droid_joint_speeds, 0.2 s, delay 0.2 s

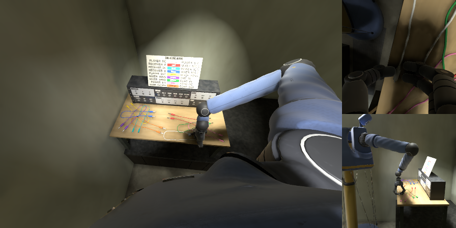R joints 76 59 -122 128 -62 -36 166, 418 -348 3, 2 -10 -99, 98 -20 4, 14, tips 0 -19 158, 15 18 160, -15 18 160. Torso joints 913. Head -19 53. Camera 123 -13 862, 57 -20 -80, -32 -95 1

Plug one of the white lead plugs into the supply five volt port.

[0.00, 0.00, 0.00, 0.00, 0.00, 0.00, 0.00, 0.97, 0.000, 0.009, 0.005, 0.000, -0.006, 0.003, 0.000, -0.013, 0.004, 0.000, 0.00, 0.00]
